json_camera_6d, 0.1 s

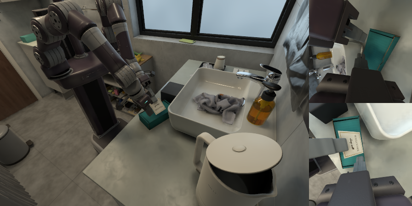R -22 44 676, 37 63 68, 61 39 -69, 0. L -4 -13 710, 54 84 -10, -32 32 89, 0. Base. Camera 559, -7 -76 -64
{"right": {"position": [-0.022, 0.044, 0.676], "rotation": [0.700, -0.674, 0.234, 0.608, 0.392, -0.690], "gripper": 0.000}, "left": {"position": [-0.004, -0.013, 0.710], "rotation": [-0.778, 0.448, -0.441, -0.321, 0.319, 0.892], "gripper": 0.000}, "base": [0.000, 0.000, 0.000]}

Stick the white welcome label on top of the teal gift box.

{"right": {"position": [-0.022, 0.044, 0.676], "rotation": [0.701, -0.674, 0.235, 0.608, 0.392, -0.690], "gripper": 0.000}, "left": {"position": [-0.004, -0.012, 0.712], "rotation": [-0.779, 0.447, -0.440, -0.321, 0.318, 0.892], "gripper": 0.000}, "base": [0.000, 0.000, 0.000]}
